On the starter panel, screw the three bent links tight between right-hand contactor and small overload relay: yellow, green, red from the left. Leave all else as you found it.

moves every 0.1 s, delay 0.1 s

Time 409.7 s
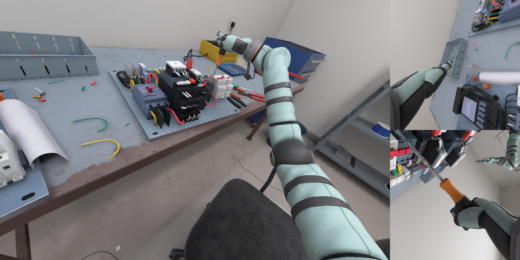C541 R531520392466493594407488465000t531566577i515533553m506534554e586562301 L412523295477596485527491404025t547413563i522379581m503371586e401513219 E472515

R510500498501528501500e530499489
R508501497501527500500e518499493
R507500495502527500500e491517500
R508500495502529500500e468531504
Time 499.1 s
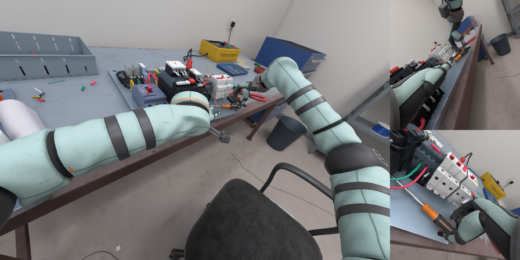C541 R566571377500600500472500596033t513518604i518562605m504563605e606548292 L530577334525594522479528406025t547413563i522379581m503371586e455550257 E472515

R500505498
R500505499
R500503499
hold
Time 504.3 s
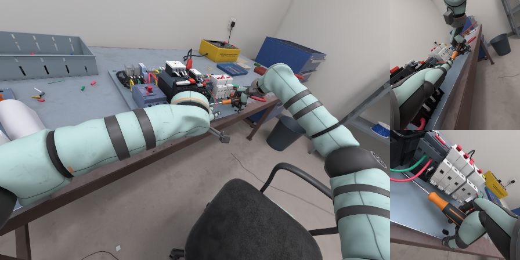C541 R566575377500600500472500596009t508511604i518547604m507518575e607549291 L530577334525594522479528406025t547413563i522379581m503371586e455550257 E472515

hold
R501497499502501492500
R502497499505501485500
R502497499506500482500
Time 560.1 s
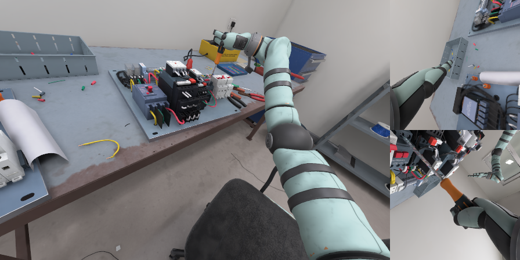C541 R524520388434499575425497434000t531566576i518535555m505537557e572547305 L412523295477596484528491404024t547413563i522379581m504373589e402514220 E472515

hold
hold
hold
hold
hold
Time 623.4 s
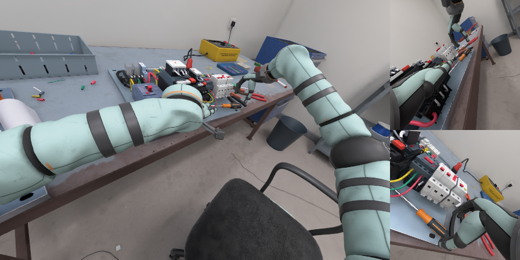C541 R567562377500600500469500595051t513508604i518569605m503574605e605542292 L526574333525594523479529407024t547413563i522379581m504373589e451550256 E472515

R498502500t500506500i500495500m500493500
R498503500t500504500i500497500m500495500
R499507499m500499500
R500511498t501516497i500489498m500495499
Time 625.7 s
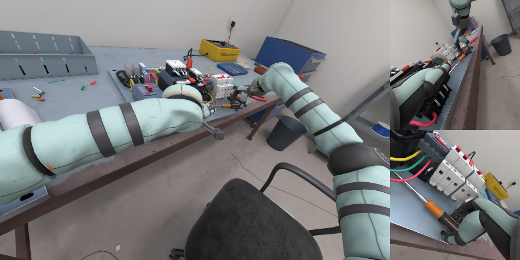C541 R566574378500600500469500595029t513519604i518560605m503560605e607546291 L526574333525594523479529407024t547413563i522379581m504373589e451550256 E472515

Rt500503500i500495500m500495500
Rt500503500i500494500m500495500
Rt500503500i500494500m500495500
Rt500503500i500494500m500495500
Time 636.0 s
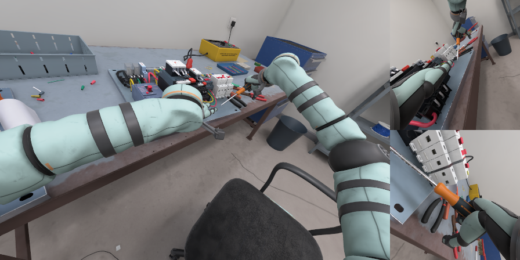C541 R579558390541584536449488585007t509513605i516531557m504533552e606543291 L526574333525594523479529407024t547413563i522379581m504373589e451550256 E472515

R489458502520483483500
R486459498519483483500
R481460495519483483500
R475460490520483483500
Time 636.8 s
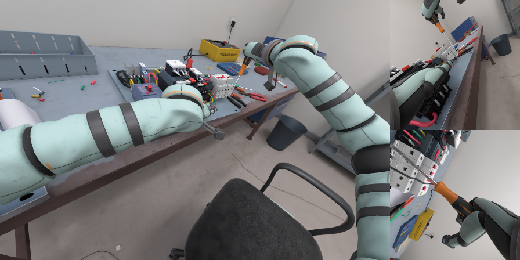C541 R559523385535522591408490537007t509513605i517531557m507533553e612538286 L526574333525594523479529407024t547413563i522379581m504373589e451550256 E472515

R465474475517479486500
R470484479511476491500
R475493486505473495500
R480496490502473499500
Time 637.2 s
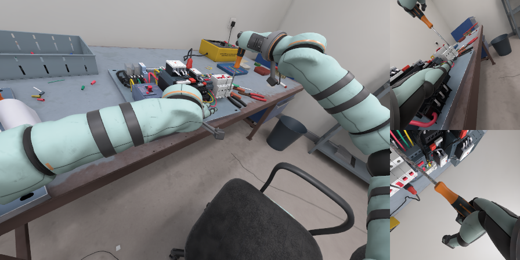C541 R544516377502501600400501502007t509513605i517531557m507533553e615534283 L526574333525594523479529407024t547413563i522379581m504373589e451550256 E472515

R484496493501477501500
R485496494500478501500e489526516 Le502502499
R482498492500475500500e480540524
R482500490500471500500
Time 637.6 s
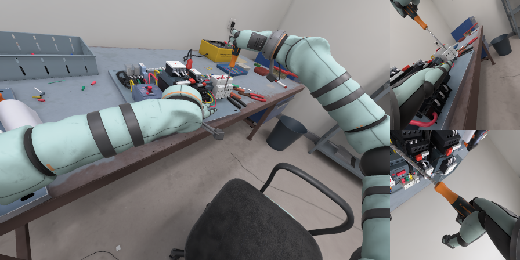C541 R535516374467501594406500467007t509513605i517531557m507533553e612542287 L526575334525594523479529407024t547413563i522379581m504373589e451551257 E472515

R480498488500469501500e463534527
R479497486501468501500e453526529
R480497485501468500500e446515527
R481498485500469500500e443501524
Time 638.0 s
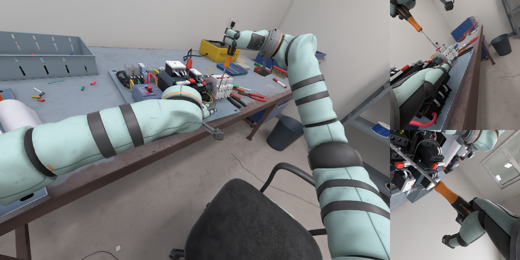C541 R526515368428499569431500428007t509513605i517531557m507533553e594552298 L526575334525594523479529407024t547413563i522379581m504373589e451550256 E472515

R485498488500478500500e457494516
R492498493500491499500
hold
R500498498
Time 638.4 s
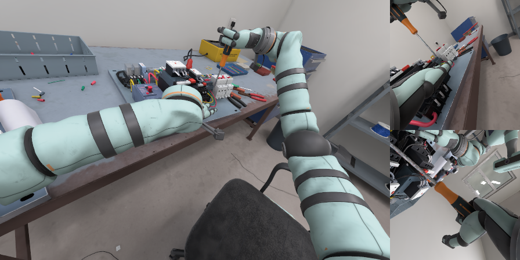C541 R522515365415499553447500415007t509513605i517531557m507533553e585551302 L526575333525594523479529407024t547413563i522379581m504373589e451550256 E472515

hold
Rt508494500i500504495m497501501
Rt516507500m495502502
Rt516523499m495503502
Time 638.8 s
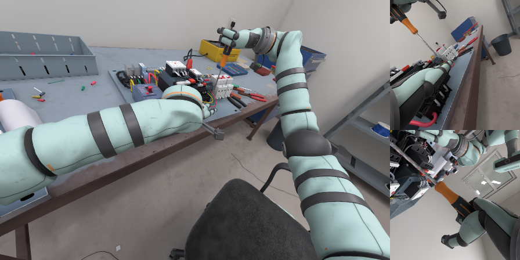C541 R522515365415500553447500415008t516511605i517532556m504532554e585551302 L526575334525594523479529407024t547413563i522379581m504373589e451550256 E472515

Rt513539490i500504495m497505501
Rt508542480i501504495m500505499
Rt504536475m503505497
Rt500525476i502504496m505504495
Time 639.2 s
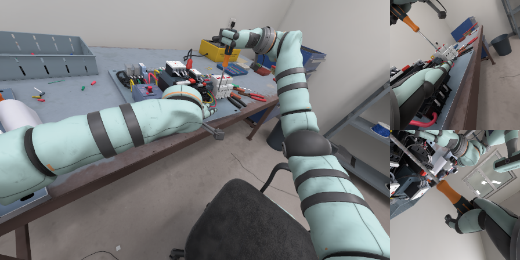C541 R522515365415500553447500415000t530552592i517533555m502534556e585551302 L526575334525594523479529407024t547413563i522379581m504373589e451550256 E472515

Rt498517481i501504495m505504493
Rt498512486i500504494m505504493
Ri499503493m504505493
Ri498503492m501505494
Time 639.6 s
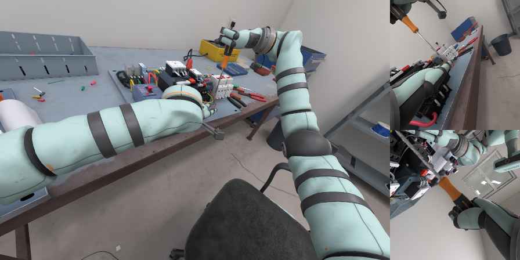C541 R522515365415500553447500415000t530561581i518535555m508533553e585551302 L526575334525594523479529407024t547413563i522379581m504373589e451550256 E472515

hold
hold
hold
hold
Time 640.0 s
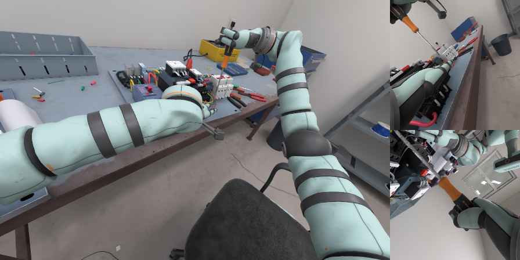C541 R522515365415500553447500415000t530562580i517534554m507532552e585551302 L526575334525594523479529407024t547413563i522379581m504373589e451550256 E472515

R499499498
hold
hold
hold
R492502498499500501500e490507502
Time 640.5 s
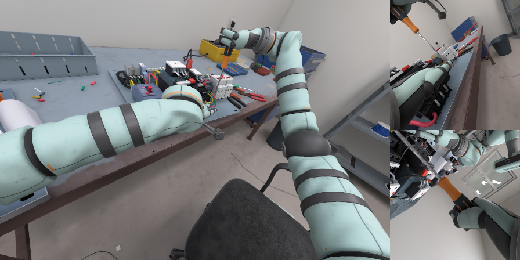C541 R522515365415500553447500415000t530563580i517534554m507532552e584551302 L526575334525594523479529407024t547413563i522379581m504373589e451550256 E472515

R485506498498500503500e484515503
R482508498498500504500e481518503
R483507499498500504500e481516502
R486508500498500503500
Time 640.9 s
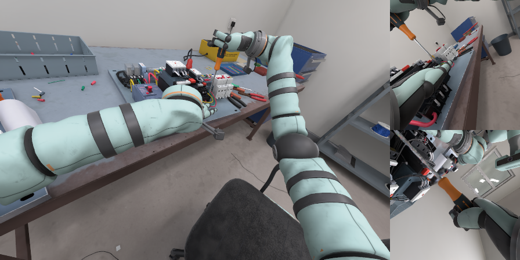C541 R516519365415497553447495415000t530563580i517534554m507532552e578558303 L526575334525594523479529407024t547413563i522379581m504373589e451550256 E472515

R490508501499500502500
R495504500
hold
R500498498
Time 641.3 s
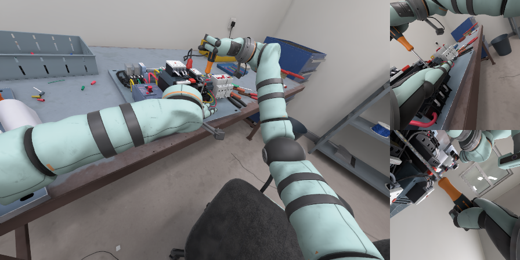C541 R513522366416496553447492416000t530563580i517534554m507532552e576560303 L526574333525594523479529407024t547413563i522379581m504373589e451550256 E472515

hold
hold
R500499499
hold
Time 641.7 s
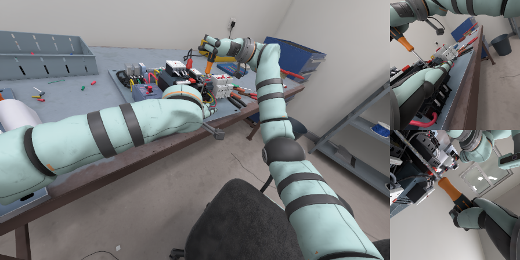C541 R513522366416496553447492416000t530563580i517534554m507532552e576560303 L526574333525594523479529407024t547413563i522379581m504373589e451550256 E472515

R499498499
hold
R500498498
hold
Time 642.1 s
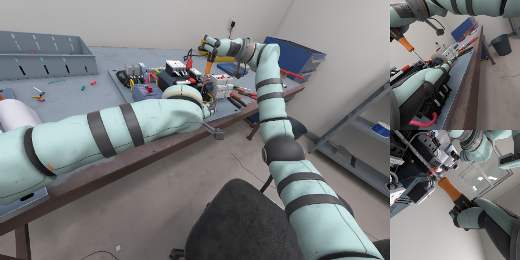C541 R513522366416496553447492416000t530563580i517534554m507532552e576560303 L526574333525594523479529407024t547413563i522379581m504373589e451550256 E472515

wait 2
R499500498
R499502498
R500503498
R500503498
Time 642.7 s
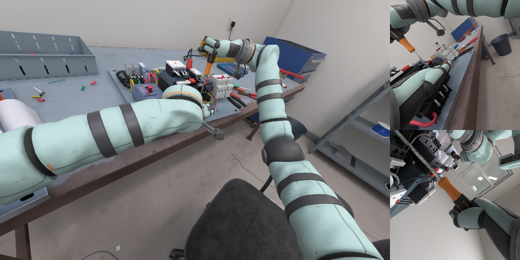C541 R513523366416496553447492416000t530563580i517534554m507532552e576561303 L526574333525594523479529407024t547413563i522379581m504373589e451550256 E472515

hold
hold
hold
hold
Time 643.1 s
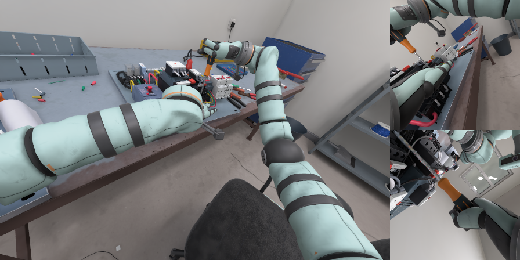C541 R513524367415496553447492416000t530563579i517534554m507532552e576561303 L526575334525594523479529407024t547413563i522379581m504373589e451551257 E472515

R504502504500519500500
R510503508500538500500
R515503507501546500500
R516503505502546500500
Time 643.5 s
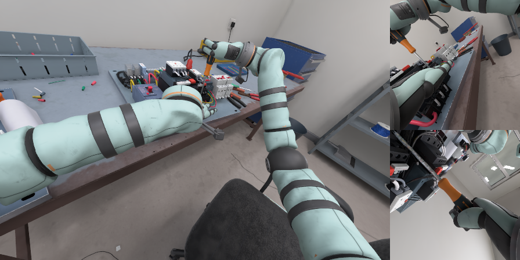C541 R516524370440499580420492440000t530563579i516534554m507532552e589569298 L526575334525594523479529407024t547413563i522379581m504373589e451551257 E472515

R512503500503541500500
R509503497503536500500
R510503497503538500500e469529503
R513503497503543500500e449533506
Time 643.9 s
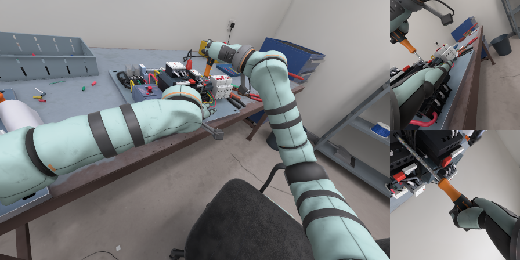C541 R524524372495498600400494495000t530563579i516534554m507532551e590573297 L526575334525594523479529407024t547413563i522379581m504373589e451551257 E472515

R515503494503546501500
R514503491502547500500
R509499490502537499500
R503494493503519499500
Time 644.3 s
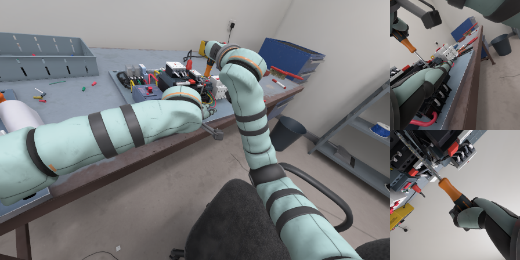C541 R532524369556499583417493556000t530563579i516534554m507532551e566579299 L526575334525594523479529407024t547413563i522379581m504373589e451551257 E472515

R498492499503496499500
R493493504502474499500
R490495505501460499500
R487497505500455499500
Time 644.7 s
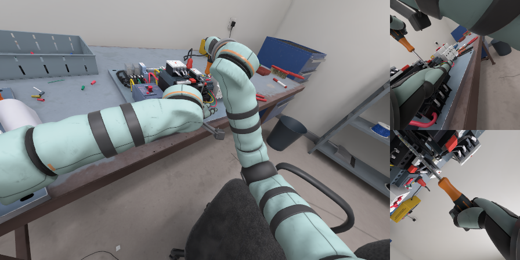C541 R530523369542497591409493541000t530563579i516534554m507532551e578577298 L526574334525594523479529407024t547413563i522379581m504373589e451550256 E472515

R486498503500455500500
R486499500500459500500e544475492
R489498499500462501500e519483497
R490497498499462501500e487499506
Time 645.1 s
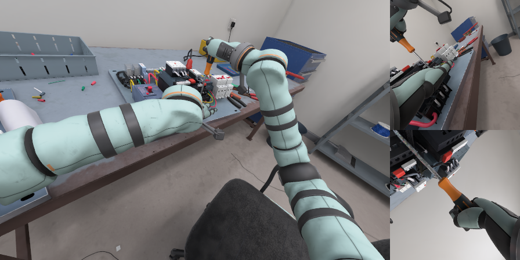C541 R521523371480497598402494480000t530563579i516534554m507532551e595568295 L526575334525594523479529407024t547413563i522379581m504373589e451550256 E472515

R488496496500459501500e465501513
R485497493500456501500e457489517
R486496490500456501500e453472519
R491496490501470501500e464475513
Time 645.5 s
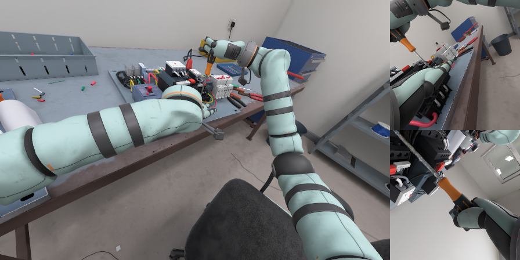C541 R515523369427498569432492427000t530563579i516534554m507532551e579563302 L526575334525594523479529407024t547413563i522379581m504373589e451550256 E472515

R496496493501488501500
hold
hold
hold
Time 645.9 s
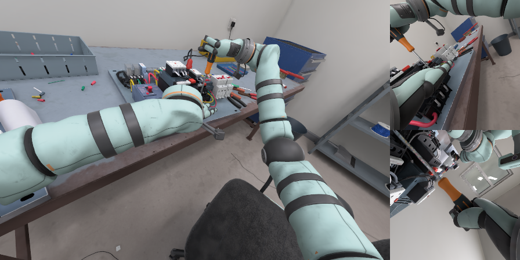C541 R513522366416496553447492416000t530563579i516534554m507532551e576560303 L526574334525594523479529407024t547413563i522379581m504373589e451550256 E472515

R499501499
R500503498
R500504498
R501503499500503500500
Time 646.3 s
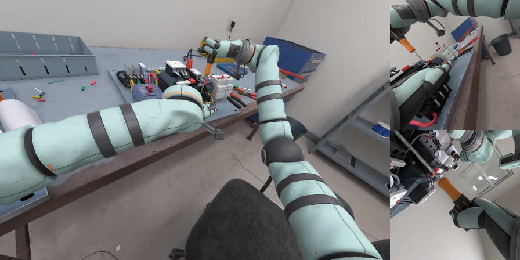C541 R513524366416496554447492416000t530563579i516534554m507532551e576561303 L526575334525594523479529407024t547413563i522379581m504373589e451550256 E472515

R504503503500519499500
R509504508499536499500
R514504508500544500500
R515504505501545500500
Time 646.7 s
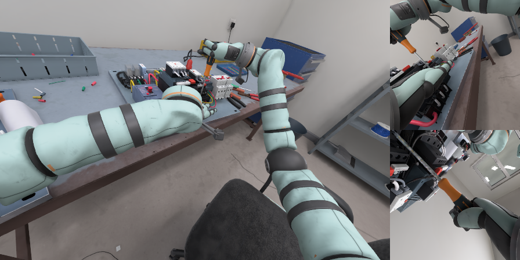C541 R516524370440499580420492440000t530563579i516534554m507532551e588570298 L526575334525594523479529407024t547413563i522379581m504373589e451551257 E472515

R512503500503541500500
R510503498504537500500
R510503498503538500500
R513503497502543500500e451531506
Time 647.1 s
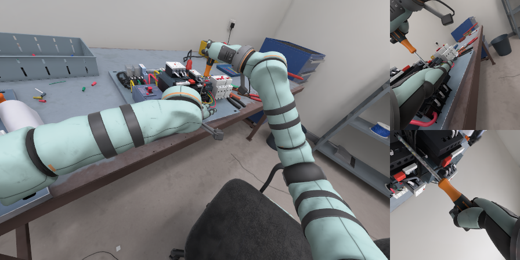C541 R524525372496498600400494495000t530563579i516534554m507532551e590573297 L526575334525594523479529407024t547413563i522379581m504373589e451551257 E472515

R514503494502546500500e439528505
R513503491503547500500
R509500490503537499500
R503495493503519499500
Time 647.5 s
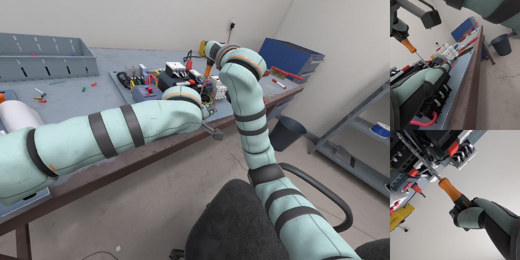C541 R532525369556499583418493556000t530563579i516534554m507532551e566580299 L526575334525594523479529407024t547413563i522379581m504373589e451551257 E472515

R498493500502496499500
R493493504502473499500
R489495505502460499500
R487497504501455499500
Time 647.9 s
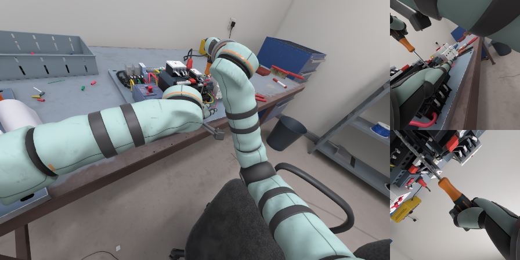C541 R530523370541497591409493541000t530563579i516534554m507532551e577578298 L526575334525594523479529407024t547413563i522379581m504373589e451550256 E472515

R486498502500455500500
R486498499500458500500e545473493
R488497499499461501500e518483498
R489497499499460501500e485499507
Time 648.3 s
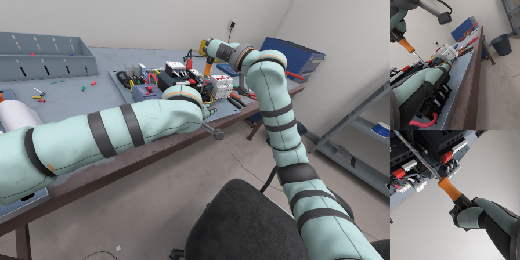C541 R521523371480497598402494480000t530563579i516534554m507532551e595568296 L526575334525594523479529407024t547413563i522379581m504373589e451550256 E472515

R487497495500457501500e464499514
R485497491500454501500
R488495489501457502500
R493496490501473502500
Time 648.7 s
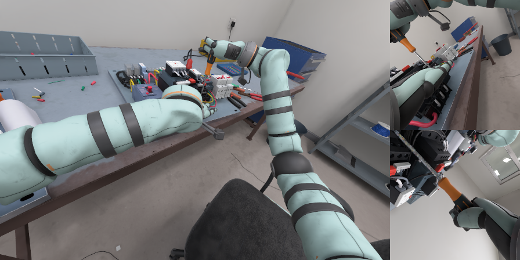C541 R515523368425497566434492425000t530564579i516534554m507532551e579563302 L526575334525594523479529407024t547413563i522379581m504373589e451550256 E472515

R496497495500490500500
hold
R500498498
hold
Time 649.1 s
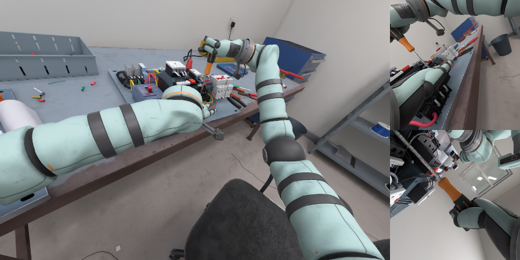C541 R513522367415496553447492415000t530564579i516534554m507532551e577560303 L526575334525594523479529407024t547413563i522379581m504373589e451550256 E472515

R500500498
R500502498
R500503498
R500503498
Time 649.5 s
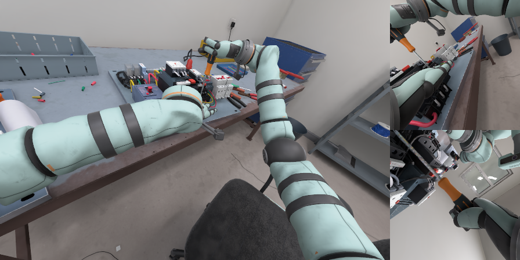C541 R513524367415496553447492416000t530564579i516534554m507532551e577561303 L526575334525594523479529407024t547413563i522379581m504373589e451550256 E472515

R502503500500509500500
R506504505500527499500e519531489
R511505508500541499500e531534484
R515504507501546500500e538522482
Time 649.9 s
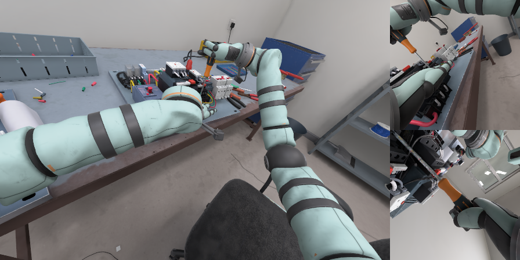C541 R515525369432498574427492432000t530564579i516534554m507532551e586569299 L526575334525594523479529407024t547413563i522379581m504373589e451551257 E472515

R514504503502544500500e537506485
R511504499503539501500e516508492
R509504497503536501500e486521499
R510504497503539500500e461530504
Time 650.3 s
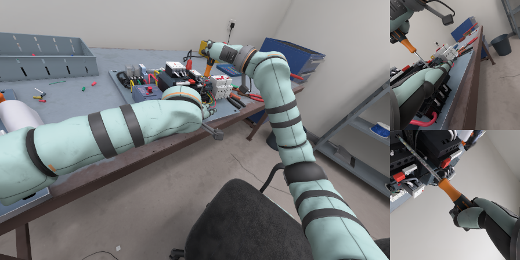C541 R523524372488499599401493488000t530564579i516534554m507532551e592572296 L526575334525594523479529407024t547413563i522379581m504373589e451551257 E472515

R513503496503544500500e446529506
R513503493502547500500e438523505
R511503491502545500500e439514502
R506498491503530499500
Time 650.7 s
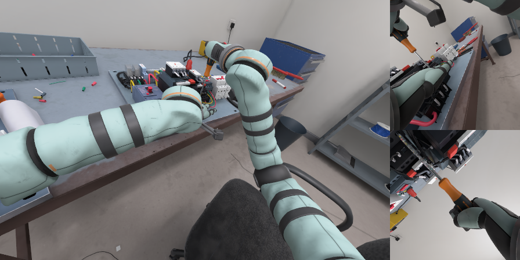C541 R531525369549499587413493549000t531564579i516534554m507532551e567580299 L526575334525594523479529407024t547413563i522379581m504373589e451551257 E472515

R501493495503510498500
R497493502502486499500
R492494505502466499500
R488496504502457499500
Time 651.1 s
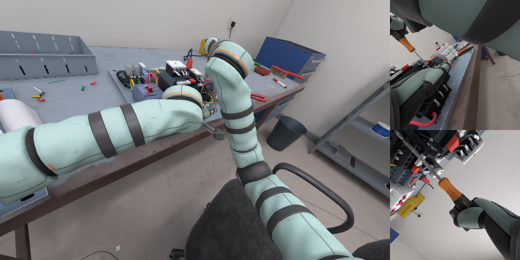C541 R531523369550497587413493549000t531564579i516534554m507532551e573578298 L526575334525594523479529407024t547413563i522379581m504373589e452550256 E472515

R486498503501455500500
R485499501500456500500e552476492
R487498500499459500500e536475495
R490497500499461501500e505489502
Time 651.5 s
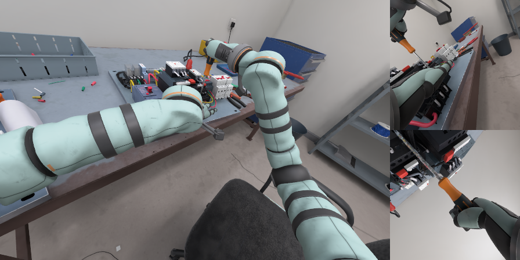C541 R522524371488497599401494488000t531564579i516534554m507532551e594570295 L526575334525594523479529407024t547413563i522379581m504373589e451551256 E472515

R489497498499459501500e475500510
R486497493500456501500e460494516
R485496489500454502500
R489495489501462502500
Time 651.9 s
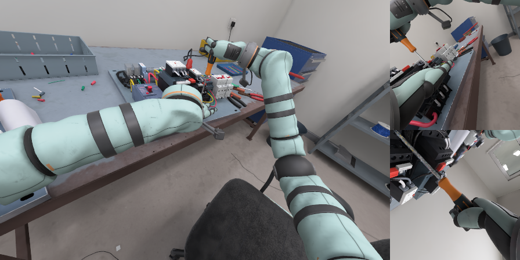C541 R516523369432498573427492432000t531564579i516534554m507532551e582565301 L526574334525594523479529407024t547413563i522379581m504373589e451550256 E472515

R494496493501481501500
R497498496500495500500
hold
hold
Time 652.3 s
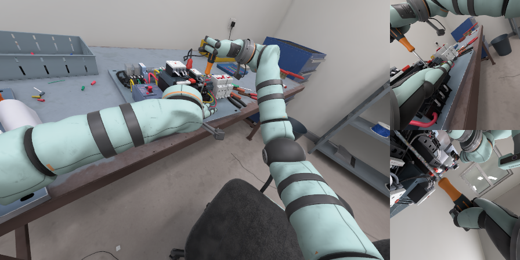C541 R513522366415496553447492415000t531564579i516534554m507532551e577560303 L526574333525594523479529407024t547413563i522379581m504373589e451550256 E472515

R501501499
R501503499
R501503499e493503500
R501503499500503500500e494508499
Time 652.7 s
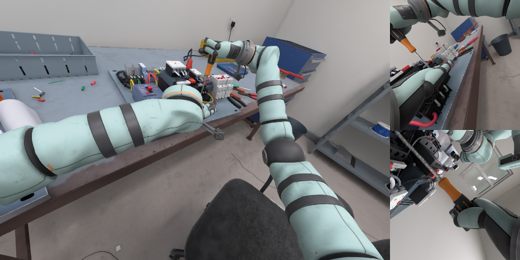C541 R514524366416496554447492416000t531564579i516534554m507532551e576561303 L526575334525594523479529407024t547413563i522379581m504373589e451550256 E472515

R504504503499519499500e511525493
R509505507499536499500
R513505507500545499500
R515504505502546500500e532521483
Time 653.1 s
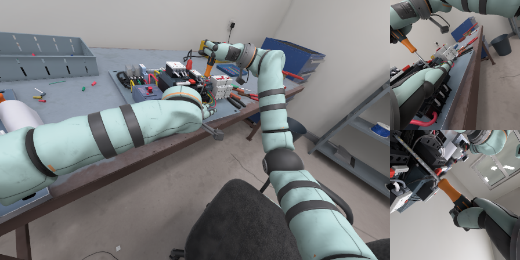C541 R517525370440499580420492440000t531564579i516534554m507532551e587571299 L526575334525594523479529407024t547413563i522379581m504373589e451551257 E472515

R513504501503543500500e514518489
R511504498503541500500e488523496
R511504497503543500500e463529500
R513504496503546500500e447528502
